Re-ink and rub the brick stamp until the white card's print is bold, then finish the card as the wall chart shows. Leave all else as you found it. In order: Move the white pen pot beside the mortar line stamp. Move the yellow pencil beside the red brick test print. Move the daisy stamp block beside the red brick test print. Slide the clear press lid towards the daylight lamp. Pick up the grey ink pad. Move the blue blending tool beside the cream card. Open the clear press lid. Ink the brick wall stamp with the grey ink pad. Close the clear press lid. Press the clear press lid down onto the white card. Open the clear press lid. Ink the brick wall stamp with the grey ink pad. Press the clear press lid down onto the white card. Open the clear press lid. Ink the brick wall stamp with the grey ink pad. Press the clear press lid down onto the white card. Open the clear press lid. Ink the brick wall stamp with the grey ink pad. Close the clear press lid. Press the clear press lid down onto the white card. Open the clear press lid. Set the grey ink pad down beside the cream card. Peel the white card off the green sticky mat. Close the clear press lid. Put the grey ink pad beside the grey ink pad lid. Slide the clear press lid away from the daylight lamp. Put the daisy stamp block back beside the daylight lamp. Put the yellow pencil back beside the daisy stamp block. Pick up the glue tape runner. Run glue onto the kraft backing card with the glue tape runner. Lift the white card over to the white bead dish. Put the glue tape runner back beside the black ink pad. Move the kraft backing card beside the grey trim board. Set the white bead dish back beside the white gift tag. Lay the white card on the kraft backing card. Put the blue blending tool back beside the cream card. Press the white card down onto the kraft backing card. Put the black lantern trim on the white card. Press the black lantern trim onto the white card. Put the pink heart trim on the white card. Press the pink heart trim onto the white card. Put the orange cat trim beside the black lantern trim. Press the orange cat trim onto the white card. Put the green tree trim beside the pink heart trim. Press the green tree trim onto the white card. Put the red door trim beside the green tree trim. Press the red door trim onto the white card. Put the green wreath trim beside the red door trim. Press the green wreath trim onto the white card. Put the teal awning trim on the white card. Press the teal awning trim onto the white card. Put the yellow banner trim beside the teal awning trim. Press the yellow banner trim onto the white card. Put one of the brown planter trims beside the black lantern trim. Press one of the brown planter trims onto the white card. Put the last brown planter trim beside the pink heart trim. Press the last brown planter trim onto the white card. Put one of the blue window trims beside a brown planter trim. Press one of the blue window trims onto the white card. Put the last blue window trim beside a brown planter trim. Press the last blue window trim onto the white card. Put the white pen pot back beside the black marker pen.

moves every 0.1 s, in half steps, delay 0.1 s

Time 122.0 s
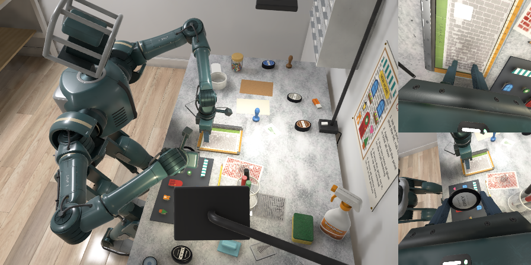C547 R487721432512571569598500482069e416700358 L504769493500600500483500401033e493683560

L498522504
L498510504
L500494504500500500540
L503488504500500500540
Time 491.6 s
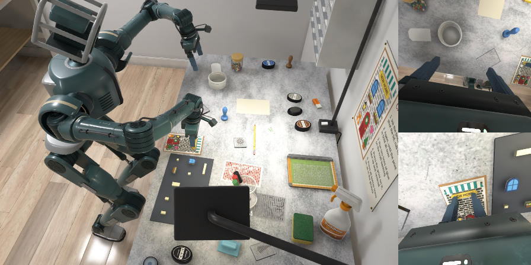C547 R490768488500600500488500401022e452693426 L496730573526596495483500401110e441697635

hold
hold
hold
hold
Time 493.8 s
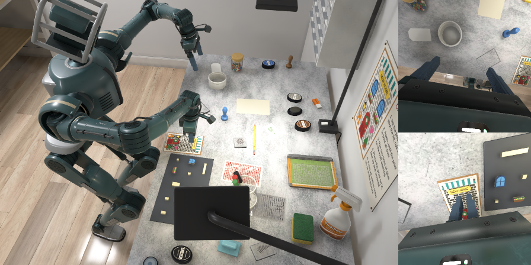C547 R487759481500600500490500400020e446687417 L495730573526596495483500401110e441697635

R453490409499488502500e442496422
R455492410499488502500e437502423
R457494414499488502500e435502431
R461494420500490500500
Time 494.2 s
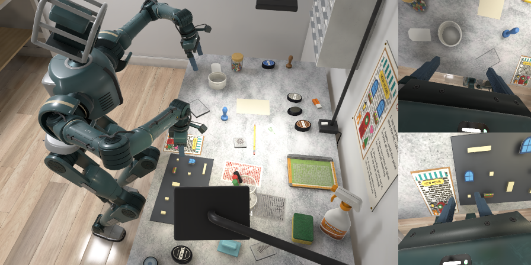C547 R478757463500600500499500400045e433687401 L496730573526596495483500401110e441697635

R468494440500492500500
R479496459499494502500
R489498478
hold
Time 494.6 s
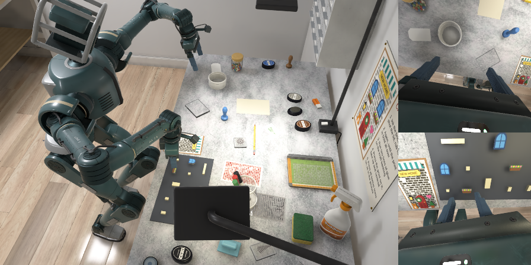C547 R472756451500600500504500400045e425688394 L495730573526596495483500401110e441697635

R500500500500500500500
hold
hold
R500520500500500500497
R500542500
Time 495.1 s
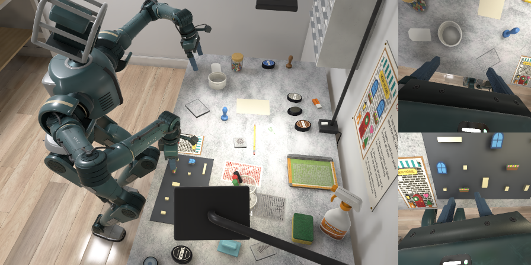C547 R472756451500600500504500400045e425689393 L495730573526596495483500401110e441697635

R500548500
R500542500e508514502
R499536502501502498500e507508504
R500530500
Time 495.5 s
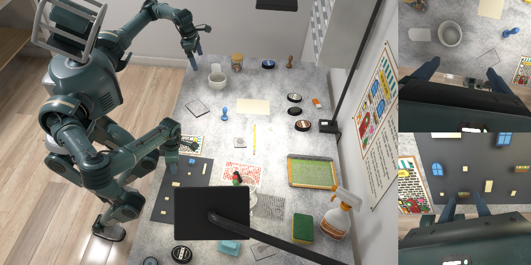C547 R472765451500600500504500400042e427692394 L495730573526596495483500401110e441697635

R498516499
hold
R500500500
R500500500500500500482
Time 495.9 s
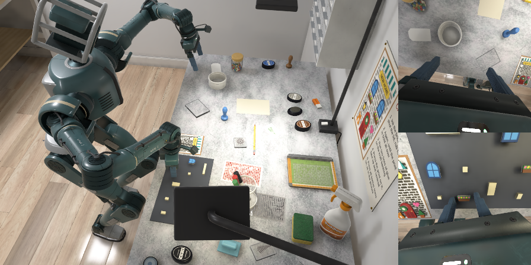C547 R472768451500600500504500400042e427693394 L495730573526596495483500401110e441697635

hold
hold
hold
hold
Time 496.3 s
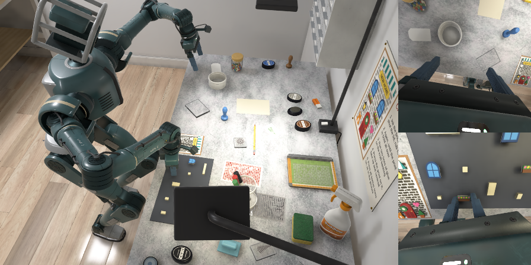C547 R472768451500600500504500400028e427693394 L495730573526596495483500401110e441697635

R500500500500500500495
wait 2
R502472501
R502446505
R505440530500498500500
R509454559
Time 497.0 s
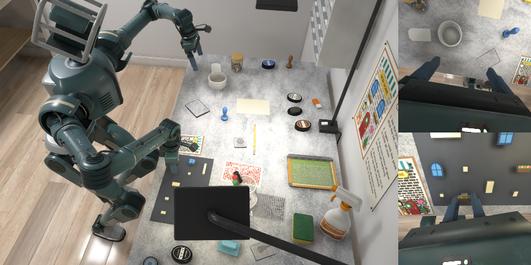C547 R472761451500600500504500400028e427690394 L495730573526596495483500401110e441697635

R516478585499496502500e559476556
R520498599500496500500e570482573
R519510605500496500500
R518510607501496498500
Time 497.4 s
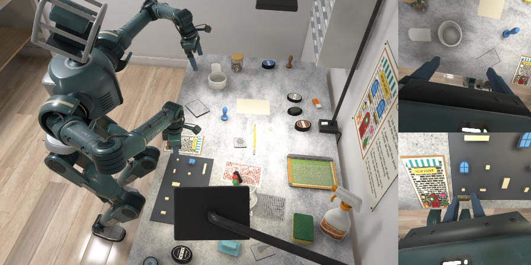C547 R476757470500600500506500400028e440686409 L495730573526596496483500401110e441697635

R517508600501496498500
R517508593e546498579
R513506573500498500500e534502563
R510504550e520500543
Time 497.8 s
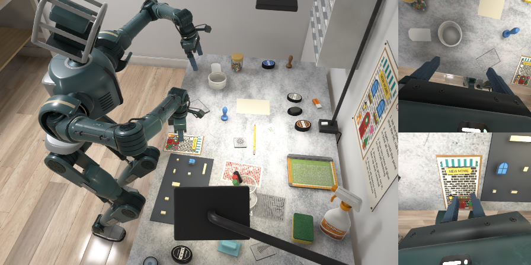C547 R479759490500600500509500400028e450687425 L496730573526596496483500401110e441697635

R505502525
hold
hold
hold
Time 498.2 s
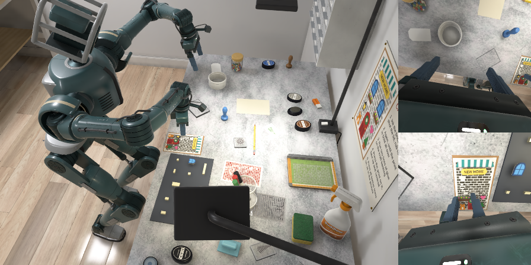C547 R479760495500600500509500400028e451687427 L495730573526596495483500401110e441697635

hold
R500522500
R498542499
R498546499
R500538500
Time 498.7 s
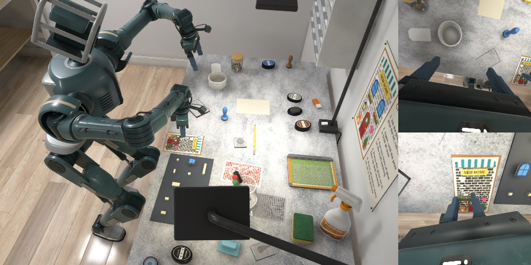C547 R479765495500600500509500400028e452691428 L496730573526596495483500401110e441697635

R500530500501498498500
R500524500501498498510
R500512500500500500509
R500504500
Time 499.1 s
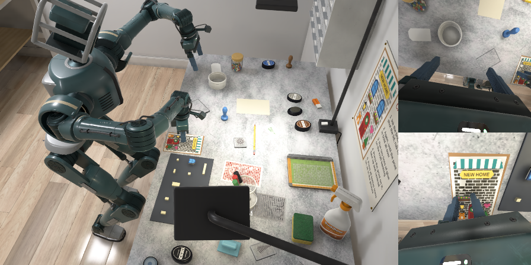C547 R479771495500600500510500400032e453693428 L495730573526596495483500401110e441697635

hold
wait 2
R500494500
R500486500
R500484500
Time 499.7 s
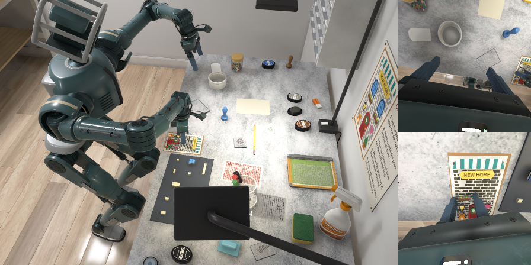C547 R479771495500600500509500400037e453693428 L496730573526596495483500401110e441697635

R500488500
R500494500
hold
hold
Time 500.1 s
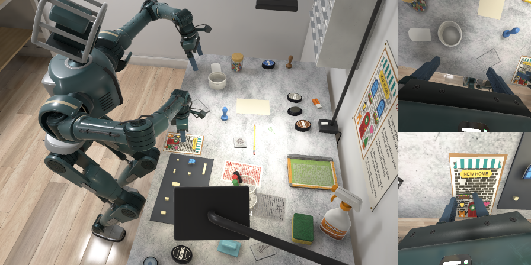C547 R479768495500600500509500400037e453692428 L495730573526596495483500401110e441697635

R500500500500500500463
hold
hold
hold
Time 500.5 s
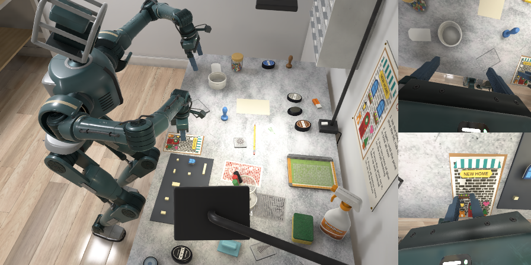C547 R479768495500600500509500400016e453692428 L495730573526596495483500401110e441697635

hold
hold
hold
hold
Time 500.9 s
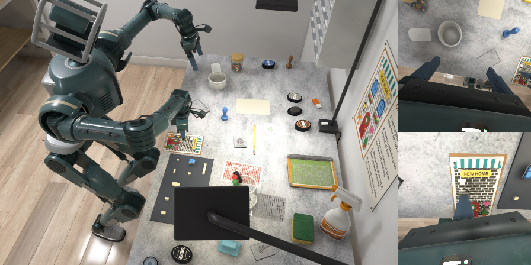C547 R479768495500600500509500400000e453692428 L495730573526596495483500401110e441697635

R500504500
R500510500
R500514500e501500503
R500516500
R500512500
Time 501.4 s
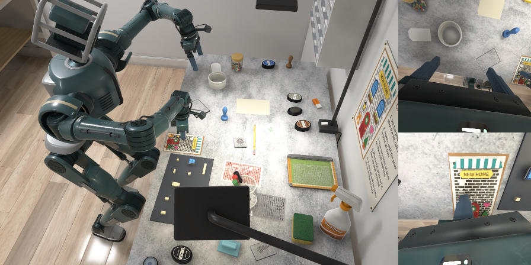C547 R479770495500600500509500400000e453692428 L495730573526596495483500401110e441697635

hold
hold
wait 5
R500486500
R500458496502500501540
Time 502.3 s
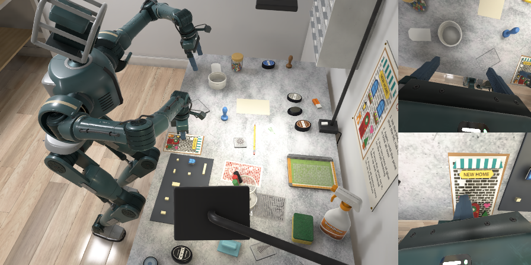C547 R479770495500600500509500400000e453692428 L495730573526596495483500401110e441698635

R501440473500504500540
R500444445500510500540e469468452
R502466420500516500537e461480436
R502486402500520500500e453492426
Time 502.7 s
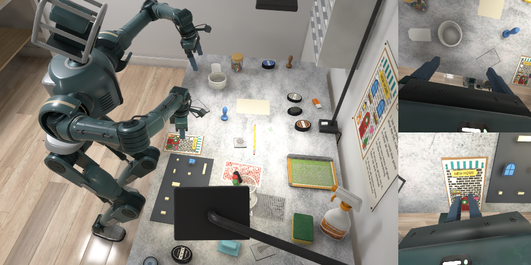C547 R480759485500600500503500400026e447687419 L495729573526596495483500401110e441697635

R503494393500520500500e449500425
R502496394500520500500e446502431
R502496394499520502500e445504437
R502496394499520502500e443508440
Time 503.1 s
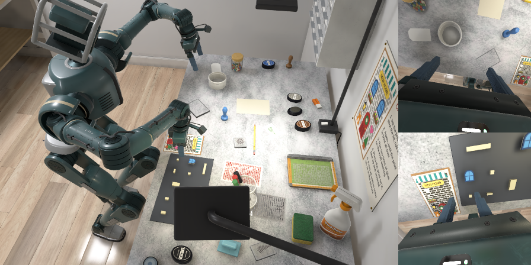C547 R480758462500600500488500401045e436687403 L495730573526596495483500401110e441697635

R502496394500520500500e442506447
R502496394500520500500
R503496395500520500500
R502496397500520500500
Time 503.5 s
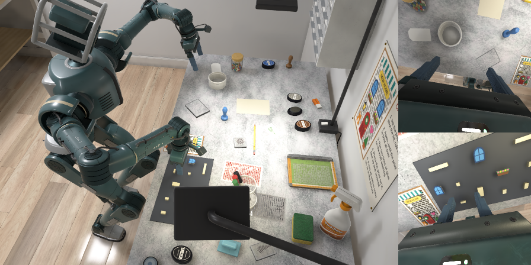C547 R481757440500600501474501404045e423689392 L495730573526596495483500401110e441697635

R502496402499518502500
R501496412497516501500e462508478
R502498433498514499500e473502486
R502498454500510500500e482502491
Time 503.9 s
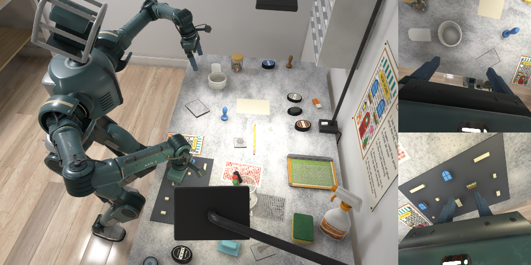C547 R482756421500600500462500408045e415691387 L496729573526596495483500401110e441697635

R501498476e495502497
R499500493e500502500
Re502500501
hold
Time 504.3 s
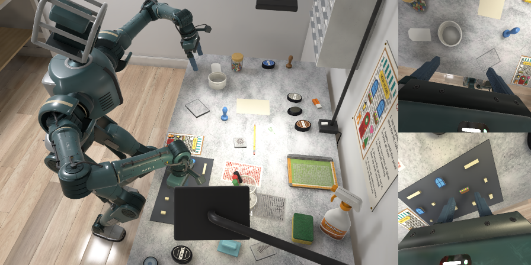C547 R482756418500600501460501408045e414692386 L495730573526596495483500401110e441697635

hold
hold
R499522502498500499497
R499542502
R499548502
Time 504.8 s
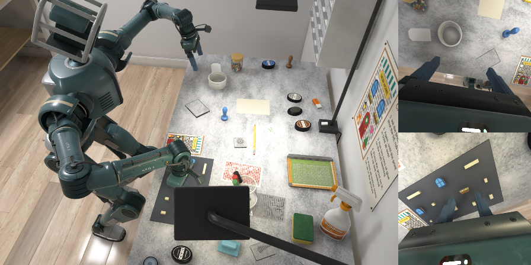C547 R482759419500600500460500408045e414693386 L495730573526596495483500401110e441697635

R501540503
R501534503
R500528500
R500516500
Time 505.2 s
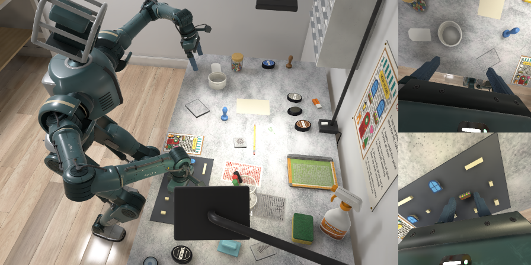C547 R482767419500600500460500408042e416696386 L495730573526596495483500401110e441697635

hold
hold
R500500500500500500482
hold
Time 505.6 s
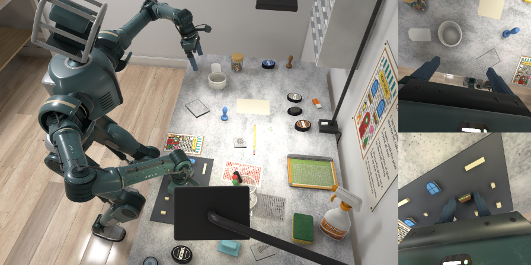C547 R482769419500600500460500408040e416696386 L495730573526596495483500401110e441697635

hold
hold
hold
hold
R500500500500500500495
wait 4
R500474500e497486501
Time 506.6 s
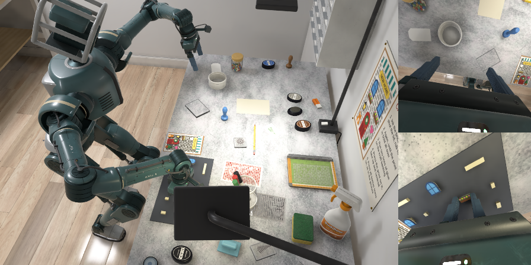C547 R482769419500600500460500408028e416696386 L495730573526596495483500401110e441697635

R500448504e495476502
R498440529e502476505
R496452554500498500500e514478512
R496474580e530480520
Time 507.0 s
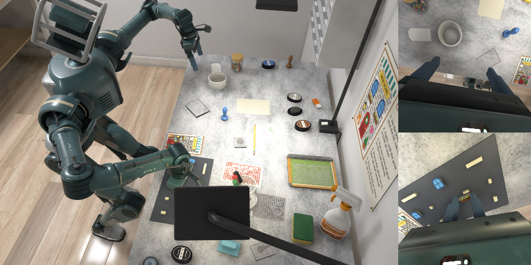C547 R481759423501600500460500408028e416692388 L495730573526596495483500401110e441697635

R495494595e543480530
R494506605500498500500
R496508606500496500500
R495508604
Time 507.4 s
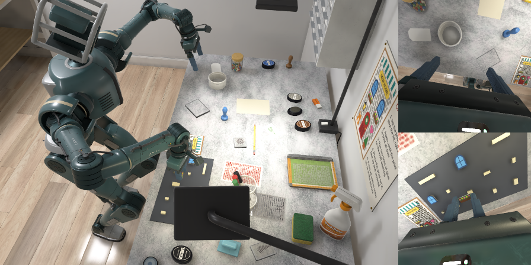C547 R480758443501600499462499408028e426688395 L495730573526596495483500401110e441697635

R495506604
R495506604500498500500e557490555
R495508604e556488561
R496506597500498500500e552490564
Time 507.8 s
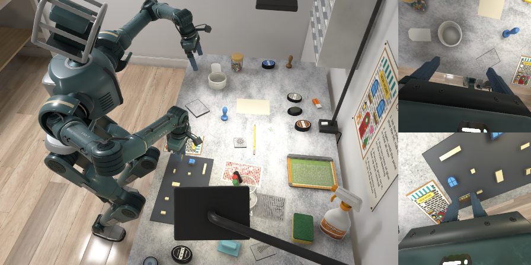C547 R479759465500600499463499407028e439686407 L496729573526596496483500401110e441697635

R495506586502498501500e542496556
R497504566e532498546
R498502546501498498500
R499500522
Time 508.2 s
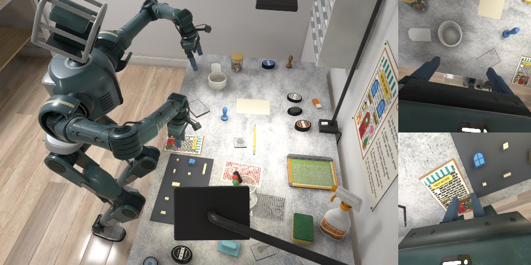C547 R478760482500600499464499407028e446686417 L496730573526596496483500401110e441697635

hold
R500502500
hold
R500500500
hold
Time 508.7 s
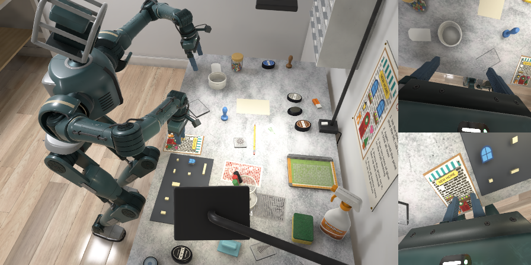C547 R477760483501600500465500406028e446686418 L495730573526596495483500401110e441697635

hold
R500520500
R502538501
R502542501501500503500
R503534499
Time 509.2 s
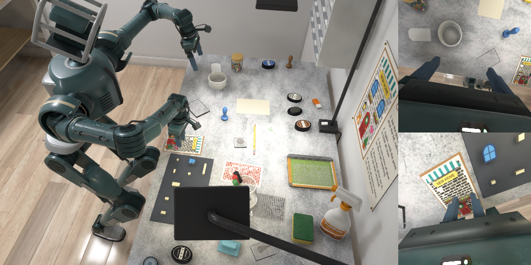C547 R478766484500600500465500406028e447689418 L496730573526596495483500401110e441697635

R501528498
R500524500500500500510
R500514500500500500509
hold
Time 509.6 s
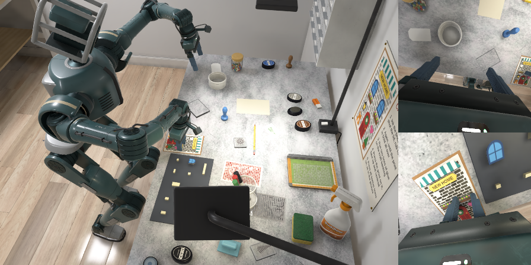C547 R478771484499600500465500406028e448692418 L496730573526596495483500401110e441697635

hold
hold
hold
hold
